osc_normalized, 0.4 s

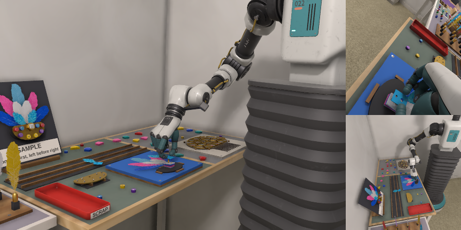R 269 -327 49, -2 3 -100, 93 36 -1, 9, tips 18 30 107, 18 62 108, 7 45 62, -10 43 55, -22 42 51. Base. Camera 883 578 391, -56 -81 -18, -82 56 4

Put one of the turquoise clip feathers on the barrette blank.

[0.003, -0.004, -0.019, -0.007, -0.019, -0.014, 1.00, 0.000, 0.000, 0.000, 0.000, 0.000, 0.000, 0.000, 0.000, 0.000, 0.000, 0.000, 0.000, 0.000, 0.000, 0.000, 0.000, 0.000, 0.000]
